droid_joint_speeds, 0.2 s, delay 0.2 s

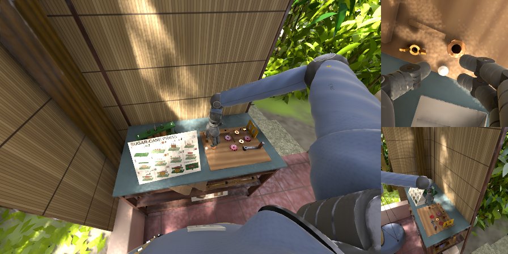R joints 95 45 -124 108 -60 -6 -46, 685 -306 93, 1 -1 -100, -96 -27 0, 39, tips 0 -32 176, 15 30 178, -15 30 178. Torso joints 871. Base. Head -13 46. Camera 136 -25 868, 68 -15 -72, -22 -98 0

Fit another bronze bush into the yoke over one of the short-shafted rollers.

[-0.03, 0.04, -0.02, 0.00, 0.03, -0.03, -0.04, 0.74, 0.000, 0.000, 0.000, 0.000, 0.000, 0.000, 0.000, 0.000, 0.000, 0.000, 0.000, 0.000, 0.00, 0.00, 0.00]
